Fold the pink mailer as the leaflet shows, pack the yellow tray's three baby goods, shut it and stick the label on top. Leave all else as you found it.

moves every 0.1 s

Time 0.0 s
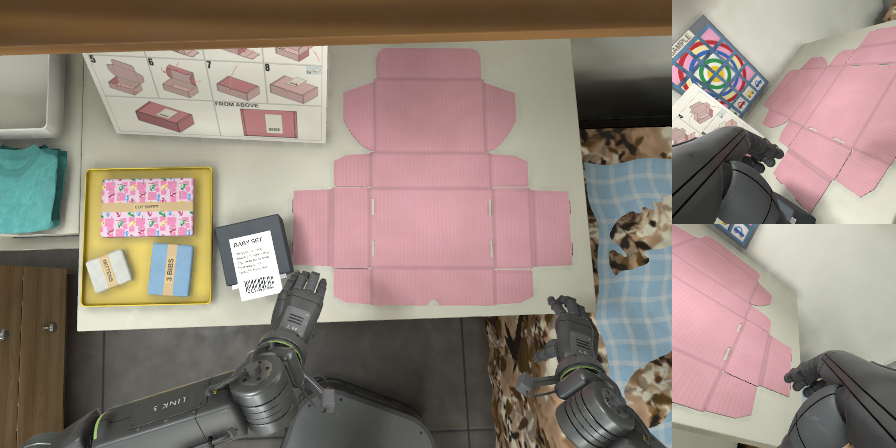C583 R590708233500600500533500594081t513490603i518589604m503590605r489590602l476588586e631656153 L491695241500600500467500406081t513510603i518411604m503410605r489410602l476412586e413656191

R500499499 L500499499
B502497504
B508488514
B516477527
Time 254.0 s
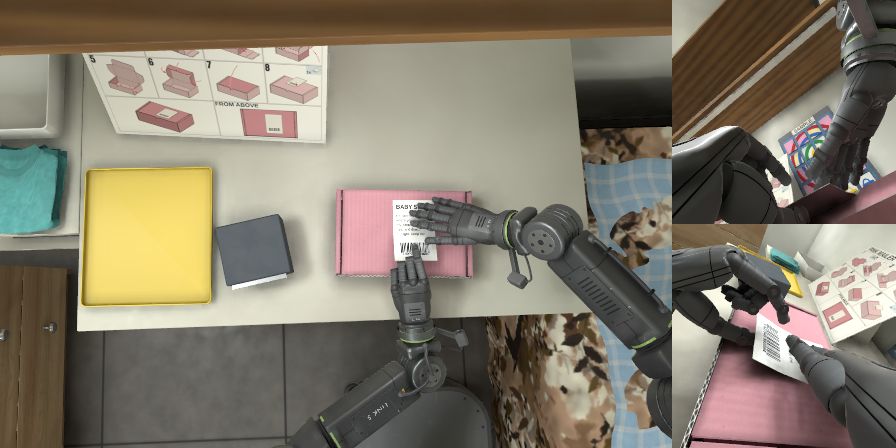C583 R556726271491598483410500544026t547587562i522621581m504629585r485622581l467604571e623670211 L537717265498539592519591462013t513478604i513443605m506463562r491466555l482467550e482706172

L499499492
L499500486e497505489
Rm497496504 L500500482e498508483
L500499473e496511475
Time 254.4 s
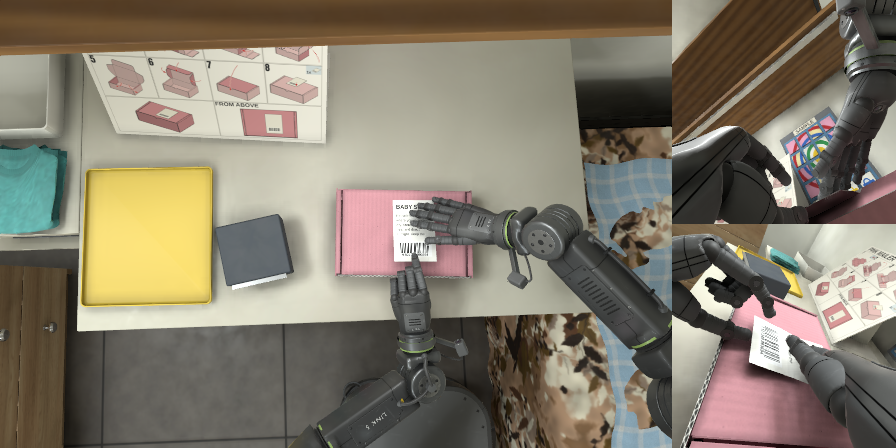C583 R556726271491598483410500544026t547587562i522621581m504629585r485622582l467604571e623670211 L537717259498539592519590462012t513478605i513443605m506463562r491466556l482467550e481707169

Rm498495504 L499497468e496512470
Rm498495505r498493506 L499497474e497509476
hold
Rr498494506
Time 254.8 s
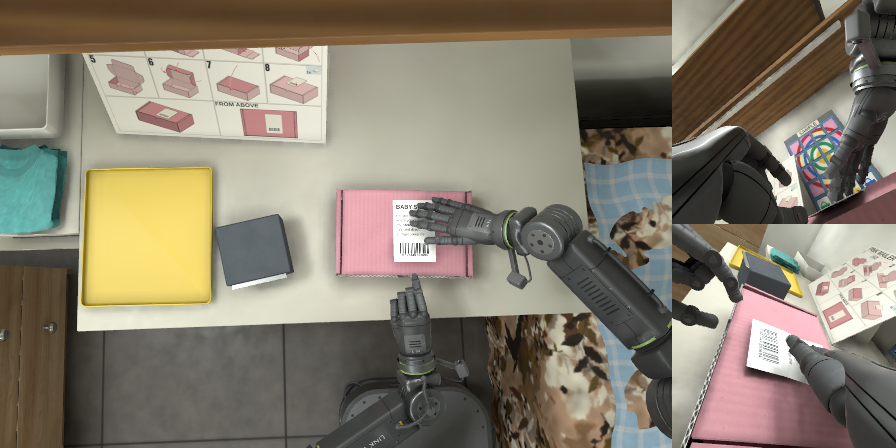C583 R556726271491598483410500544025t547587562i522621581m503629585r485622581l467604571e623670211 L537716252498539592519590462012t513478605i513443605m506463562r491466556l482467550e480710160

Rm498494506r498493507
Rr498494506
Rr498493507
Rm498494506
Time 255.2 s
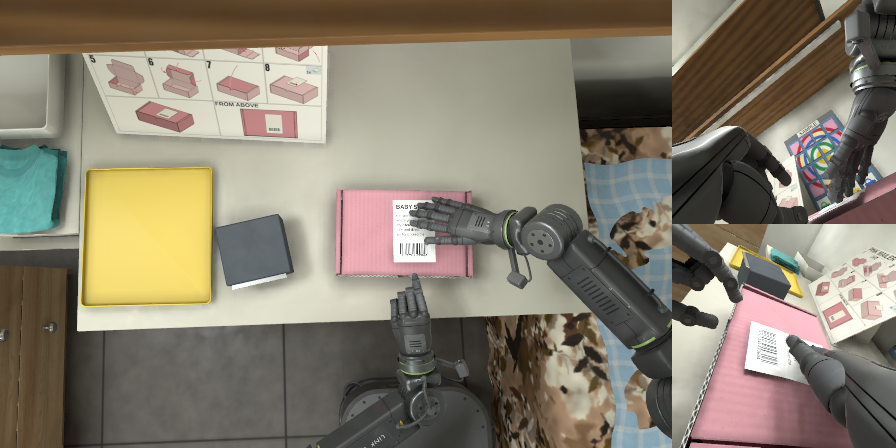C583 R556726271491598483410500544025t547587562i522621581m504629585r485622581l467604571e623670211 L537717252498539592519591462012t513478605i513443605m506463562r491466556l482467550e480710160

Rm498494507r498493507
L501500500
hold
Rm498494506r498493508
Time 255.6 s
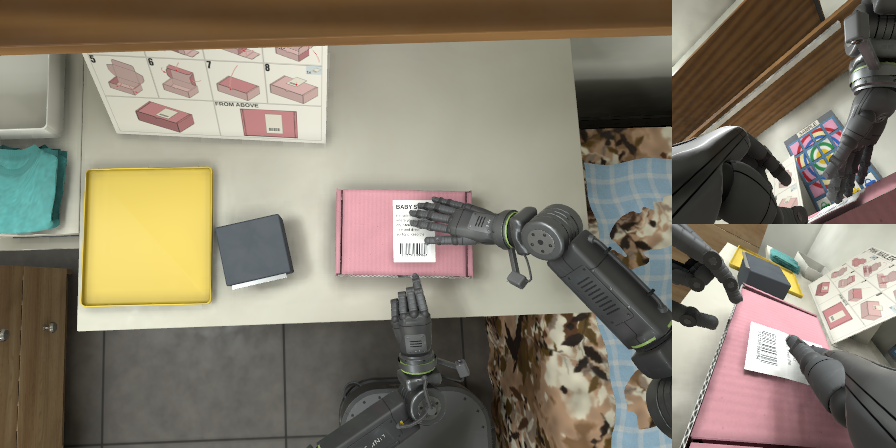C583 R556726271491598483410499544025t547587562i522621581m504629586r485621582l467604571e623670211 L537717252498539592519591462012t513478605i513443605m506463562r491466556l482467550e480711160

hold
Rr498493507
Rr498494506
R502507498 L500499494t500506500i500494500
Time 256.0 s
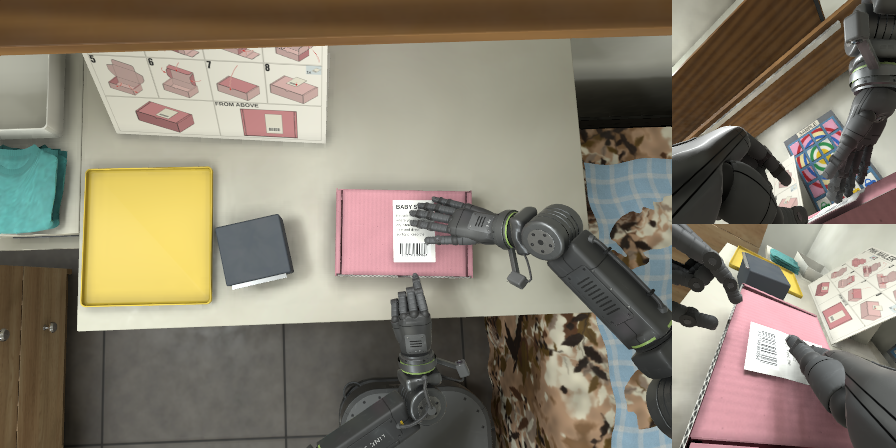C583 R556726271491598483410499544025t547587562i522621581m504629586r485622582l467604571e623670211 L537717252498539592519591462012t513478605i513443605m506463562r491466556l482467550e480711160

R502509498r499493506 L500496483t500512500i500488500
R500507495499506497500 L490491477t500517500i500484500e489502477
R496501488503515499500 L473485480t500518500i500483500e476496474
R491496482506522501500m497494506r498492508e535488497 L457480486t500514500i500487500
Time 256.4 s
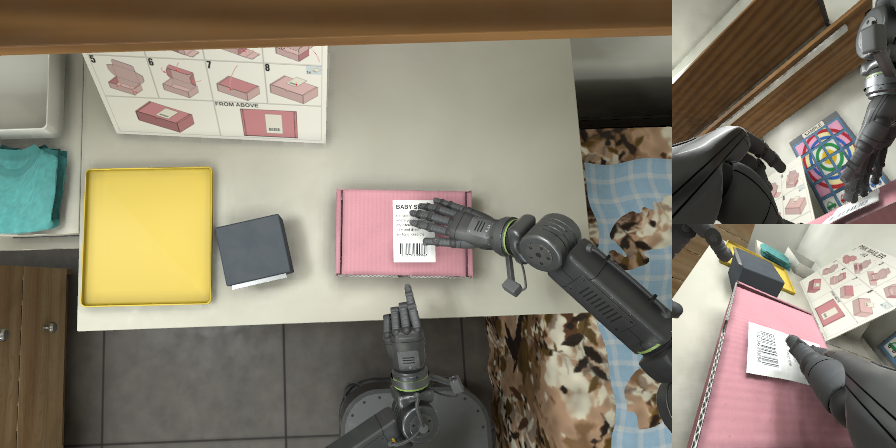C583 R555726270489599488415497553025t547587562i522621581m504628586r485620583l467604571e627670211 L531713245498539592519590462041t512497605i513424605m506463562r491466556l482467550e476711154

R488491478508526503500r498492508e534484497 L451477489
R485493475510527504500m498496504 L450476489
R482500472513527503500m501502499r500502499 L451477489
R480509472516527502500m502505496r501506494 L453475487
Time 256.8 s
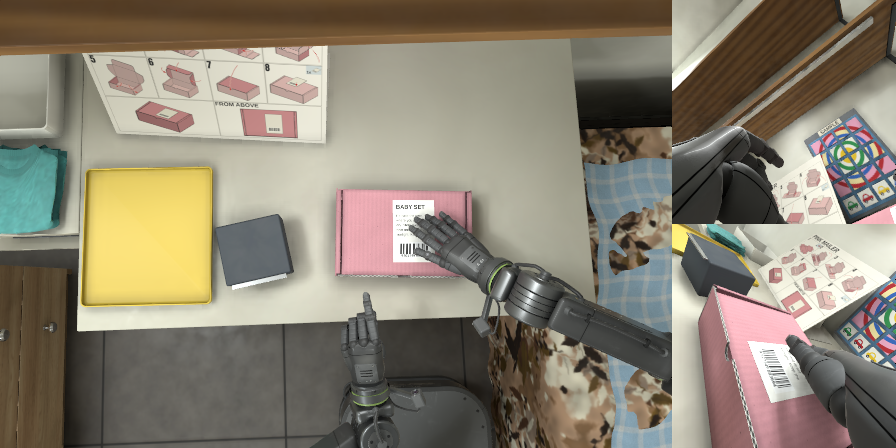C583 R549726262485599505437486576024t547587562i522621581m502625590r484616588l467604571e637668209 L513705241499539592519590462049t513502605i513419605m506463562r491466556l482467550e460701147

R479514475519529502500m502504495r502507493 L455468482
R481514480517527502500 L463468481
R488514487512518502500m501502497 L478477486
R495515494m500502497
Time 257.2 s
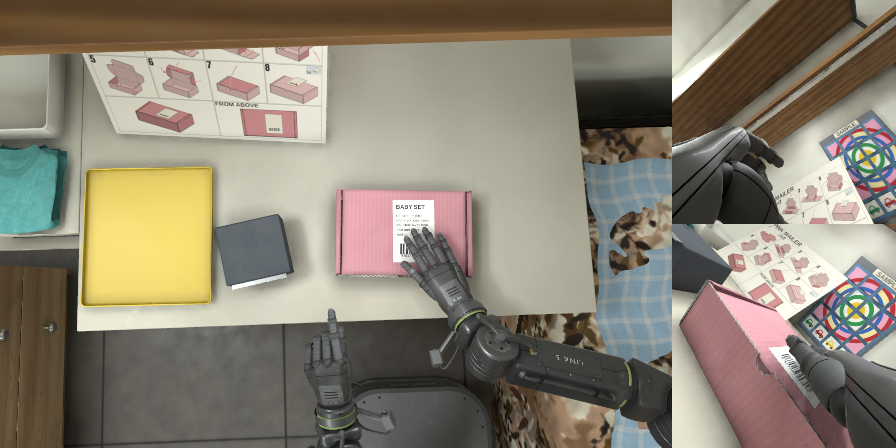C583 R543731256487595527460470587024t547587562i522621581m504627588r485621582l467604571e631685202 L502695235499539592519590462049t513502605i513419605m506463562r491466556l482467550e447688142

R500517499
R502510499
R502494494
R501484486m500501499e506494503
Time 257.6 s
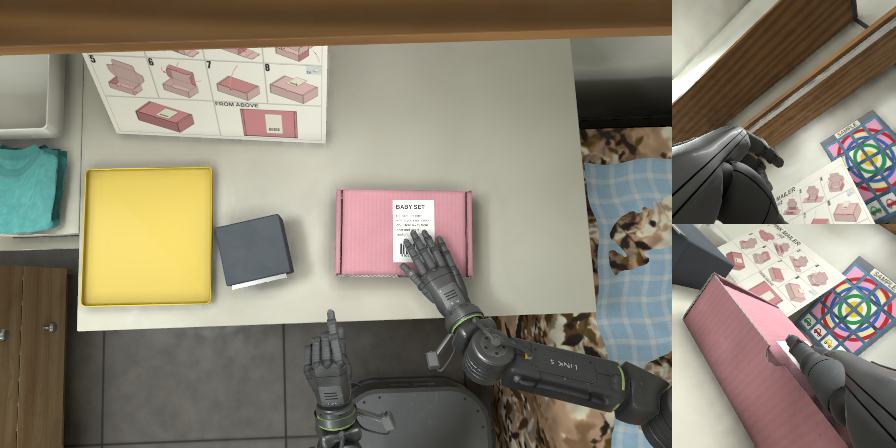C583 R543732255487595528461469587025t547587562i522621581m504628587r485622582l467604571e631687201 L502695235498539592519591462049t513502605i513419605m506463562r491466556l482467550e447688141

R500485474e508497500
R500495468e506503496
R501506475m500502497
R501513488
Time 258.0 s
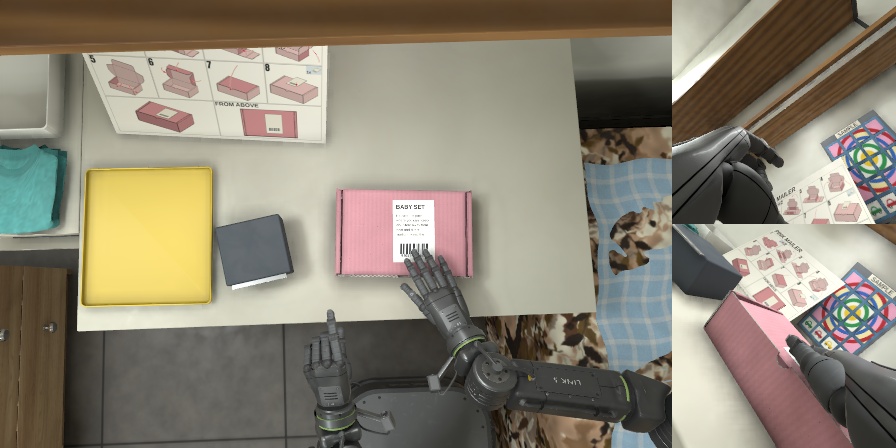C583 R543730246487595528461469587026t547587562i522621581m504630585r485622582l467604571e633688200 L502695235498539592519591462049t513502605i513419605m506463562r491466556l482467550e447688141

R501515497
R500514499
R501508499m500501499
R501505499i500497503
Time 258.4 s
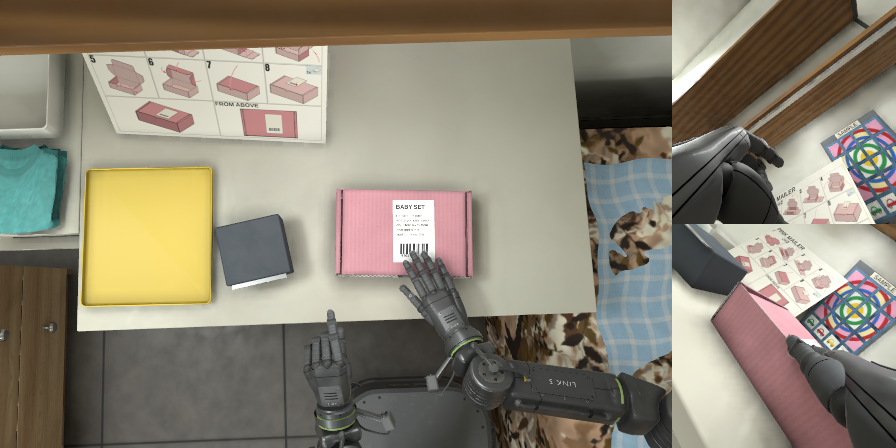C583 R543735246487595529461468586027t547587562i522622580m503631583r485623580l467604571e632690198 L502695235498539592519591462049t513502605i513419605m506463562r491466556l482467550e447688141

Ri500497503
Ri500498502m500499501r500498503
Ri500499501
Rm500498502r500497504
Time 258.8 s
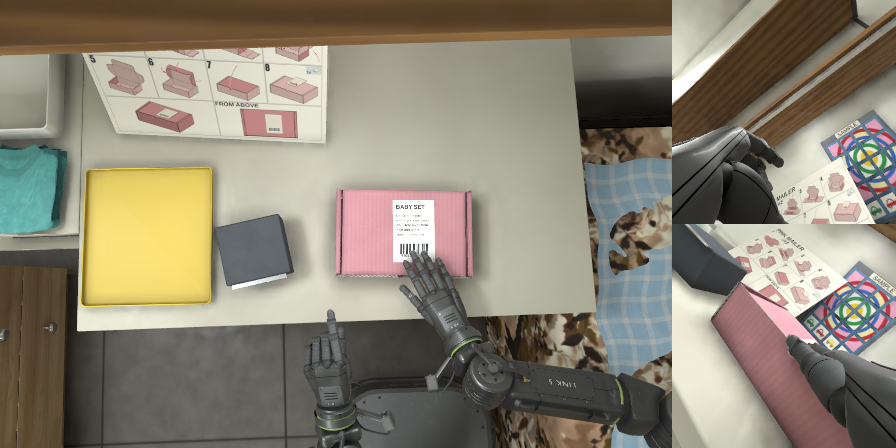C583 R543735246486595529461468586027t547587562i522622580m503631583r485623580l467604571e632690198 L502695235498539592519591462049t513502605i513419605m506463562r491466556l482467550e447688142

Ri500498502m500497503r500498502
R501497500m500497503
R501483500i500498502m501497503
R507473497i500498502m501497502r500497503
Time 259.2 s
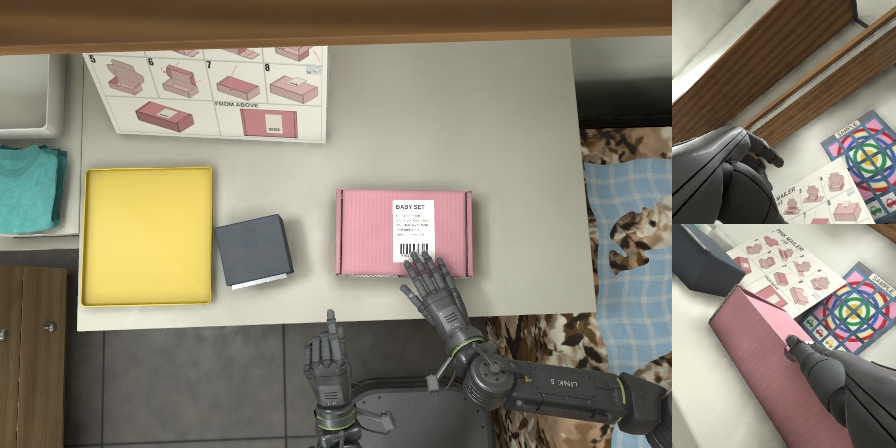C583 R543732246487595528461469586024t547587562i522620582m504627588r485622582l467604571e633690199 L502695236498539592519591462049t513502605i513419605m506463562r491466556l482467550e447688142

R521471491i500500501m500500499r500499501e523485503
R535476484i500501499m500503496e536485496
R544480481r500501499e543485490
R546482481i500501498e545485486
